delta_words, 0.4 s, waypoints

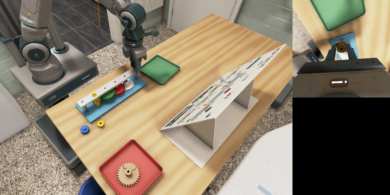R -38 532 594, 0 100 2, 50 1 -87, 34. Base. Camera 617, 1 78 63, 100 -1 0

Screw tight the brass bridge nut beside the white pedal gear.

R up 2 near 1 tipnear 1 ccw 54 tipright 1 B500500500
